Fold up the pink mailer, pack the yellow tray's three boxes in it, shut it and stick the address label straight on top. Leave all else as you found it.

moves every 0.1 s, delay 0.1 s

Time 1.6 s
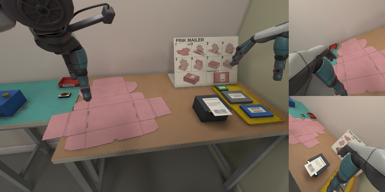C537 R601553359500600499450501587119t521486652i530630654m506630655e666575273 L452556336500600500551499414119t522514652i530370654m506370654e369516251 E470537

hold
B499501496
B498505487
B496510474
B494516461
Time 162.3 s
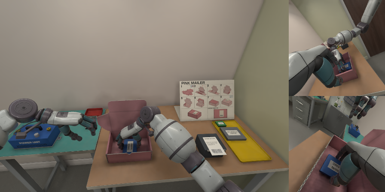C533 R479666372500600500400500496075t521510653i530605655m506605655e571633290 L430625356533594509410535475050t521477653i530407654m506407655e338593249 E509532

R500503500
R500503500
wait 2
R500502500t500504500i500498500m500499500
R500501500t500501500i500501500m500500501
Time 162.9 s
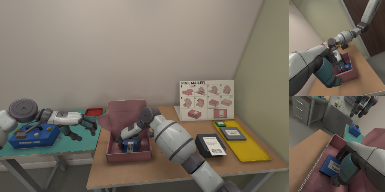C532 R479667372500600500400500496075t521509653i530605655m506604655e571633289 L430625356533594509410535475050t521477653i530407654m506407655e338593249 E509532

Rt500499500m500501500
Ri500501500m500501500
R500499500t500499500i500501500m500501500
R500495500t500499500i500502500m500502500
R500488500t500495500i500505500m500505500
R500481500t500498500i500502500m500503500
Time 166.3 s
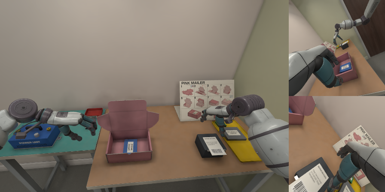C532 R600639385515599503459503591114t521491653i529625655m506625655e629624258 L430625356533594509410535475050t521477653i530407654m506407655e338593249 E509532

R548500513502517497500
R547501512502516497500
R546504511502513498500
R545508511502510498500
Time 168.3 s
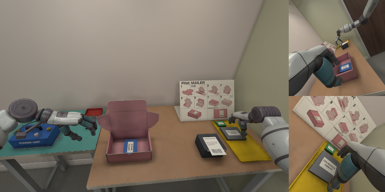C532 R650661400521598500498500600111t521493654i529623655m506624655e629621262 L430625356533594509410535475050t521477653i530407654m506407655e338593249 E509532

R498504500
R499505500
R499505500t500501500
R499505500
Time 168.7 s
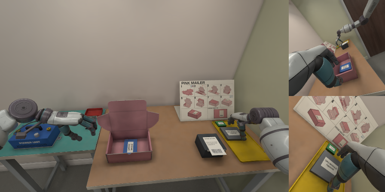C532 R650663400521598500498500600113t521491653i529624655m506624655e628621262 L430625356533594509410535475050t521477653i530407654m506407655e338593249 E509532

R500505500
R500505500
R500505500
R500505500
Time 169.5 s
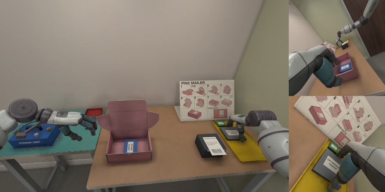C532 R649668400521598500498500600112t521492653i529624655m506624655e627622262 L430625356533594509410535475050t521477653i530407654m506407655e338593249 E509532

R500501500
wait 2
Rt500502500i500499500m500499500
Rt500505500i500496500m500496500
R500499500t500505500m500492500
Rt500504500i500496500m500496500
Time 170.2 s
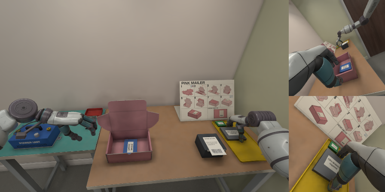C532 R649668400521598500498500600108t521494653i529622655m506623655e627623262 L430625356533594509410535475050t521477653i530407654m506407655e338593249 E509532

Rt500499500i501496500m500496500
Ri501496500m500497500
Rt500504501i500501500m500500499
Rt500510501i500498501m500499500
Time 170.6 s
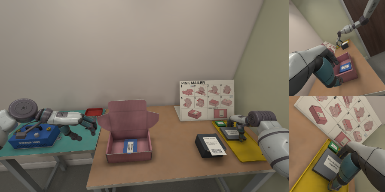C533 R649668400521598500498500600101t521495653i530616655m506616655e627623262 L430625356533594509410535475050t521477653i530407654m506407655e338593249 E509532

Rt500514501i500495501m500498500
Ri500494501m500497500
Rt500511501i500493501m500496500
Rm500495500
hold
Rm500496500
hold
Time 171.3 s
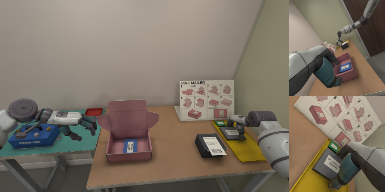C532 R649668400521598501498500600098t521499654i530617655m506617654e627623262 L430625356533594509410535475050t521477653i530407654m506407655e338593249 E509532

hold
R500499500
R500494500
R499489500
R497481499
R493475498
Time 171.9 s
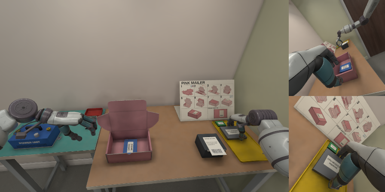C533 R649664400521598500498500600098t522499654i530617655m506617654e628622261 L430625356533594509410535475050t521477653i530407654m506407655e337593249 E509532

R487468497
R481465496
R476467495500498500500
R472470494500496500500
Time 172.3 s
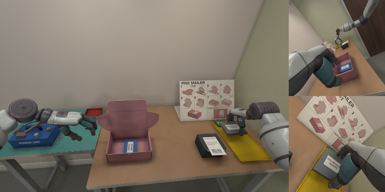C533 R643652399521598501497500600098t522499654i530617655m506617654e629621261 L430625356533594509410535475050t521477653i530407654m506407655e338593249 E509532

R466473492499494501500
R461475490499493501500
R457483489499492500500
R455490489500490500500
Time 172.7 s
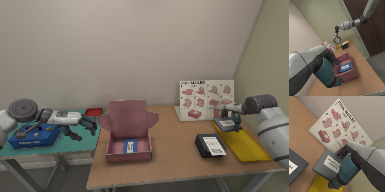C533 R627641395521598503488500599098t522499654i530617655m506617654e630621260 L430625356533594509410535475050t521477653i530407654m506407655e337593249 E509532

R454496489500486501500
R453498488499483501500
R452499487499481501500
R450500486499480501500
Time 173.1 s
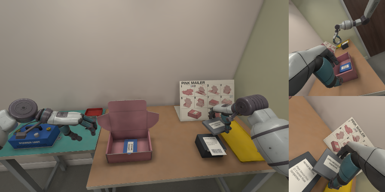C533 R607639390521598507466500594098t522499654i530617655m506617654e629623258 L430625356533594509410535475050t521477653i530407654m506407655e338593249 E509532

R449500485499481501500
R447500485499481501500
R447500486500481501500
R446500487500481501500
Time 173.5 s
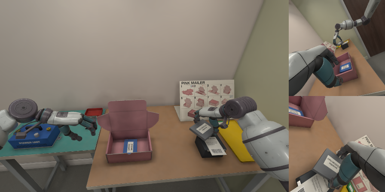C533 R585640384518598513441500581098t522499654i530617655m506617654e627625258 L430625356533594509410535475050t521477653i530407654m506407655e338593249 E509532

R446500487499481501500
R446499487499481501500
R446500488499481501500
R446500489499481501500
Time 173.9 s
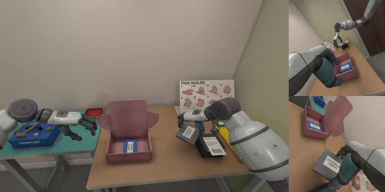C533 R558640378513598517418501558097t522499654i530617655m506617654e621627263 L430625356533594509410534475050t521477653i530407654m506407655e338593249 E509532

R447499490500481501500
R447499491500482501500
R448501493499483501500
R447500496499485501500
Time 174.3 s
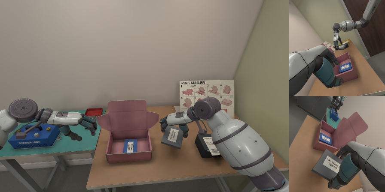C533 R538640374508598520407500536097t522499654i530617655m506617654e615628268 L430625356533594509409534475050t521477653i530407654m506407655e338593249 E509532

R446500498499486501500
R446501500500487500500
R446501502500487500500
R447501502500487501500
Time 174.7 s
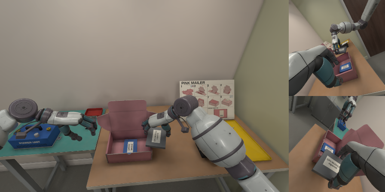C533 R511641374503598521401501513097t522499654i530617655m506617654e600628281 L430625356533594509409534475050t521477653i530407654m506407655e338593249 E509532

R451501503500487501500
R455503502500487501500
R460503502500492500500
R464505501
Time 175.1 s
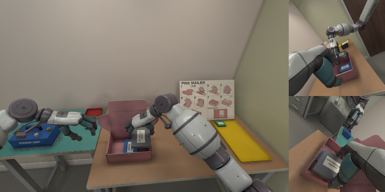C533 R493643375499598521400500496097t522499654i530617655m506617654e590627288 L430625356533594509409534475050t521477653i530407654m506407655e338593249 E509532

R468505500500500501500
R473507500
R485504500
R495500500
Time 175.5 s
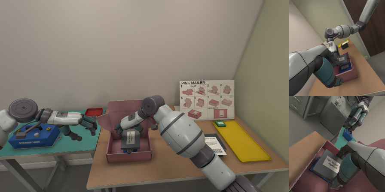C533 R480646375499598521400500496097t522499654i530617655m506617654e579628292 L430625356533594509410534475050t521477653i530407654m506407655e338593249 E509532

hold
hold
hold
hold
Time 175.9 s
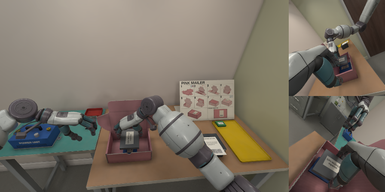C533 R480646375499598521400500496097t522499654i530617655m506617654e579628292 L430625356533594509410535475050t521477653i530407654m506407655e338593249 E509532

R498509501
R497519502
R497523501
R498519501
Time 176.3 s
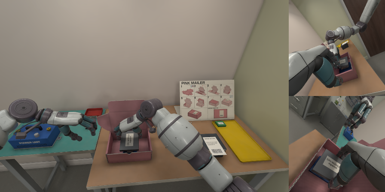C533 R479653376499598521400500496097t522499654i530617655m506617654e578630290 L430625356533594509410535475050t521477653i530407654m506407655e338593249 E509532

R499516501
R499513500
R499510500
R500509500i498493500m501496500
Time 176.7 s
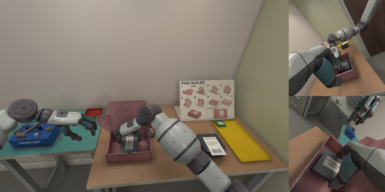C533 R478659376499598521400500496097t522499654i530617655m506617654e577632289 L430625356533594509410535475050t521477653i530407654m506407655e338593249 E509532

R500507500
R500506499
R500504499
R500503499
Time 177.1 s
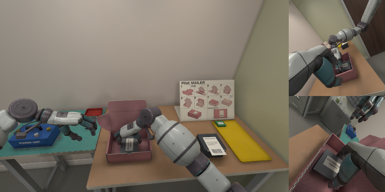C533 R478662376499598521400500496097t522499654i529617655m506616654e577633288 L430625356533594509410535475050t521477653i530407654m506407655e338593249 E509532

R500503500
R500502500
hold
hold
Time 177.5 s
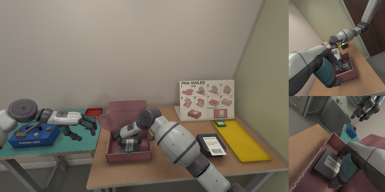C533 R478664376499598521400499496098t522499654i529617655m506616654e577633287 L430625356533594509410535475050t521477653i530407654m506407655e338593249 E509532

R500500500t500508501i500495501m500498500
R500499500t500503500i500498500m500499500
Rt500499500i500501500m500501500
R500498500
R500496500t500499500i500501500m500501500
R500492499i500501500m500502500
R500487499t500497500i500503500m500505500
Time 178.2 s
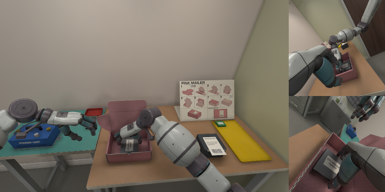C533 R478663377499598521400500496100t522498653i529619655m506617654e577633288 L430625356533594509410535475050t521477653i530407654m506407655e338593249 E509532

R500481500t500501500i500498500m500498500
R502476497t500505500i500493500m500493500
R504472493t500509500i500490500m500489500
R507470488t499510500i501490500m500489500
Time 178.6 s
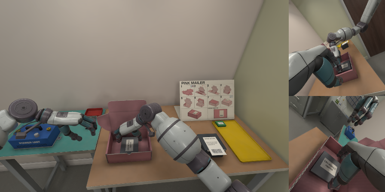C533 R478655376499598521400500496098t522499654i529616655m506616654e578631289 L430625356533594509410535475050t521477653i530407654m506407655e338593249 E509532

R511471483t499510500i501490500m500489500
R517479483499505500500t500510500i500490500m500495500
R524488486498509501500t500509500i500495500m500495500
R535493490498511501500t500502500i500496500m500496500e524509481
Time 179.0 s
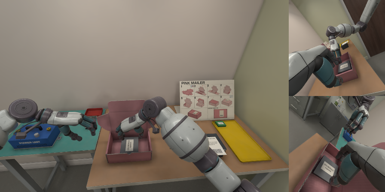C532 R483643370500598521400500499072t521511654i530603655m506603655e584630288 L430625356533594509410535475050t521477653i530407654m506407655e338593249 E509532

R545494494498512501500t500502500
R551495498498511501500i500498500m499500500
R553495502499510501500t500506500i500495500m500499500
R554497505499511501500t500501500i500499500
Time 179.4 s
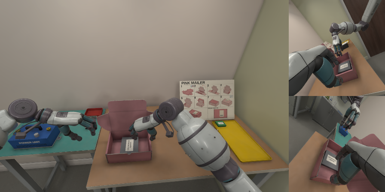C532 R502640366501598519401498516064t521515654i530600655m506600655e596632280 L430625356533594509410535475050t521477653i530407654m506407655e338593249 E509532

R553498509498511501500i500501500m500499500
R551499513498513501500
R548500516498514501500
R547500518498516501500
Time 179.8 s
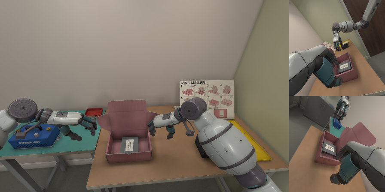C532 R525639370502599516406496533062t521517654i530599655m506599655e609631272 L430625356533594509410535475050t521477653i530407654m506407655e338593249 E509532

R547499520498517501500
R548500521498517501500
R550500522499518501500
R550500522499518501500
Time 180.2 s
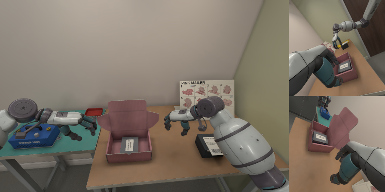C532 R546639378503599512417496556062t521517654i530599655m506599655e615629268 L430625356533594509410535475050t521477653i530407654m506407655e338593249 E509532

R550500522499517501500
R550500523499517501500
R550500523498517501500
R550499524498517501500
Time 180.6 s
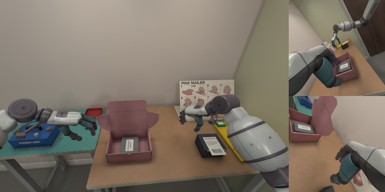C532 R568639388503600508435496576062t521517654i530599655m506599655e620626266 L430625356533594509410535475050t521477653i530407654m506407655e338593249 E509532

R550500524499517501500
R550500524499517501500
R549500523499517501500
R547499524499517501500
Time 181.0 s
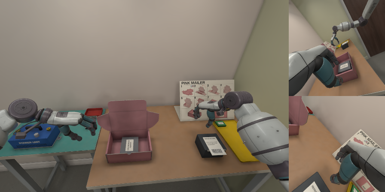C532 R593639399502600504459497591062t521517654i530599655m506599655e622621270 L430625356533594509410535475050t521477653i530407654m506407655e337593249 E509532

R545501523499517501500
R544503524499514500500
R544508523499510499500
R543514524500508499500
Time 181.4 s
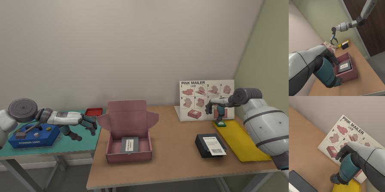C532 R613640409500600500481500598062t521517654i530599655m506599655e622615276 L430625356533594509410535475050t521477653i530407654m506407655e338593249 E509532

R541520523501507500500
R534523520500505500500
R526523516500504499500
R519522513
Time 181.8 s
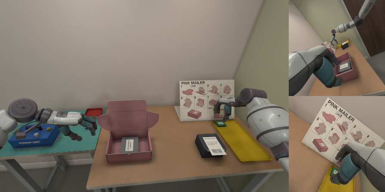C532 R629649418499600499490501600062t521517654i530599655m506599655e619610283 L430625356533594509410534475050t521477653i530407654m506407655e337593249 E509532

R515522510
R511521508501500499500
R507520505
R504513502
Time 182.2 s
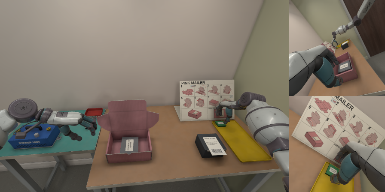C532 R636658422499600499492500600062t521517654i530599655m506599655e616609287 L430625356533594509410534475050t521477653i530407654m506407655e338593249 E509532

hold
hold
R499500500
hold
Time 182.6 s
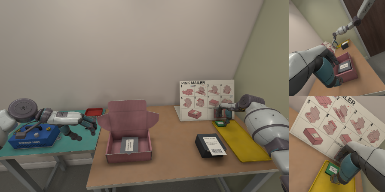C532 R636660423500600500492500600062t521517654i530599655m506599655e616609287 L430625356533594509410535475050t521477653i530407654m506407655e338593249 E509532

R500503500
R501505500
R501506500
R500505500
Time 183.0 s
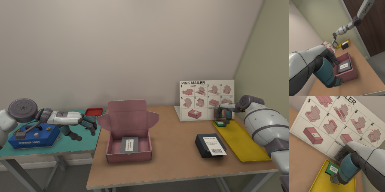C533 R636662423500600500492500600062t521517654i530599655m506599655e616609287 L430625356533594509410535475050t521477653i530407654m506407655e338593249 E509532

R500505500
R500506500
R500506500
R500506499
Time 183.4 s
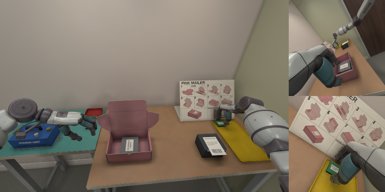C532 R637664423500600500492500600062t521517654i530599655m506599655e615609287 L430625356533594509410535475050t521477653i530407654m506407655e338593249 E509532

R500505499
R500503500
R500501499
R500500498
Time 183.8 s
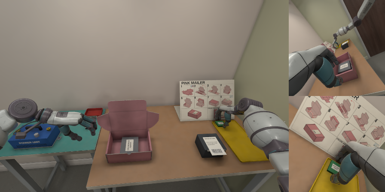C532 R636666423500600500492500600062t521517654i530599655m506599655e615610287 L430625356533594509410535475050t521477653i530407654m506407655e338593249 E509532

R501501496
R501500495
R500500494
R500500494
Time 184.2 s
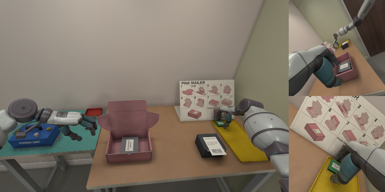C533 R637666421500600500492500600062t521517654i530599655m506599655e616611285 L430625356533594509410535475050t521477653i530407654m506407655e338593249 E509532

R500500494
R501500494
R501500494
R501500495
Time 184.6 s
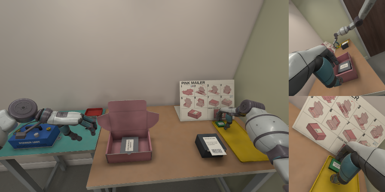C532 R637666418500600500492500600062t521517654i530599655m506599655e617613282 L430625356533594509410535475050t521477653i530407654m506407655e338593249 E509532

R500500496
R500500498
hold
R500500501
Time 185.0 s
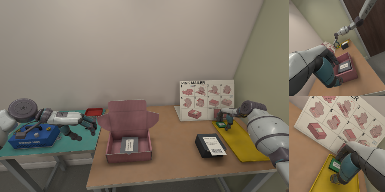C532 R637666417500600500492500600062t521517654i530599655m506599655e618614280 L430625356533594509410535475050t521477653i530407654m506407655e338593249 E509532

R500501503
R500501504
R499501503
R499502501
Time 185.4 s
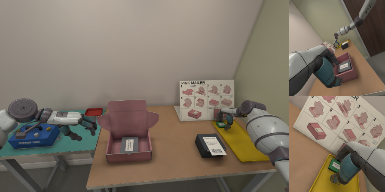C532 R637666418500600500492500600062t521517654i530599655m506599655e618614282 L430625356533594509410535475050t521477653i530407654m506407655e338593249 E509532

R500504499
R501505499
R501505500
R500506500
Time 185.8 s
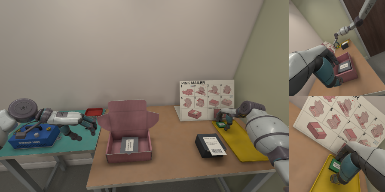C532 R637667418500600500492500600062t521517654i530599655m506599654e617614282 L430625356533594509410535475050t521477653i530407654m506407655e338593249 E509532

R500506500
hold
hold
R500502500t500502499i500501500
